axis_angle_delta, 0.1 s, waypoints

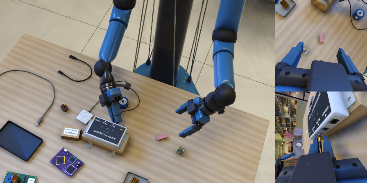R 563 -137 58, 81 45 -37, -10 -52 -85, 15. L 557 116 125, 15 -56 -82, -97 -25 -1, 94. Base. Camera 1398 35 1495, -57 -7 -82, -19 98 5

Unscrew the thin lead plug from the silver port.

right position: 0.0 0.1 0.1; rotation: 0.98 -0.18 0.06 1.9; gripper: 0.6
left position: 0.0 0.0 0.0
base: -0.1 -0.1 0.0
